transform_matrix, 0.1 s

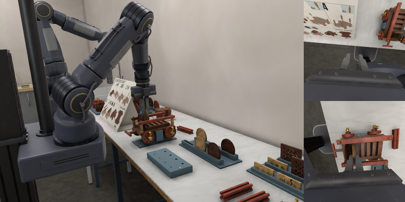R 406 19 160, 0 -1 -100, 100 -1 0, 7. L 319 264 292, 0 0 -100, -1 -100 0, 26. Base. Camera -44 -1048 440, 41 89 -20, 90 -43 -8
right matrix: 0.007 1.000 -0.002 0.406 1.000 -0.007 -0.005 0.019 -0.005 -0.001 -1.000 0.160; gripper: 0.007
left matrix: 1.000 -0.007 0.001 0.319 -0.007 -1.000 0.000 0.264 0.001 0.000 -1.000 0.292; gripper: 0.026
base: 0.000 0.000 0.000

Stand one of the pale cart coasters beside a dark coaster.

right matrix: 0.007 1.000 -0.001 0.406 1.000 -0.007 -0.004 0.018 -0.004 -0.001 -1.000 0.152; gripper: 0.000
left matrix: 1.000 -0.007 0.001 0.319 -0.007 -1.000 0.001 0.264 0.001 -0.001 -1.000 0.292
